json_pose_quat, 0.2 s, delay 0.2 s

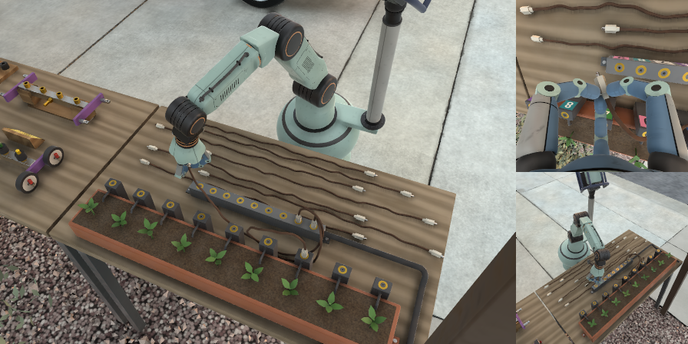R 479 -199 991, -12 -23 -96, 42 87 -26, 10, tips 0 -12 130, 13 8 133, -11 4 133. Base. Camera 1095 350 1908, -57 -30 -77, -43 90 -3
{"arm": {"position": [0.479, -0.199, 0.991], "rotation": [0.032, -0.223, -0.966, 0.129], "gripper": 0.010, "thumb": [0.000, -0.012, 0.130], "index": [0.013, 0.008, 0.133], "middle": [-0.011, 0.004, 0.133]}, "base": [0.000, 0.000, 0.000]}

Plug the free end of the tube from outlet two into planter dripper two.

{"arm": {"position": [0.487, -0.142, 1.039], "rotation": [0.004, -0.384, -0.923, 0.004], "gripper": 0.000, "thumb": [0.000, -0.009, 0.129], "index": [0.005, 0.003, 0.127], "middle": [-0.001, 0.001, 0.126]}}
